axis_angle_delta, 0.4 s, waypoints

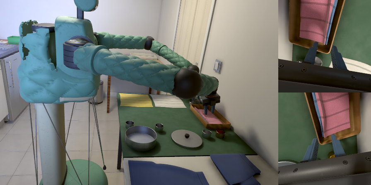R 883 -170 108, 24 14 -96, 97 0 24, 34. L 883 49 108, 24 -14 -96, -97 0 -24, 34. Base. Camera 226 -1238 646, 16 92 -36, 99 -14 9

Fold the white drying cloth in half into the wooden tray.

right position: -7.5 12.8 0.8; rotation: -0.02 1.00 -0.01 7.5; gripper: 5.0
left position: -7.3 12.7 0.7; rotation: -0.06 1.00 0.01 7.9; gripper: 5.0
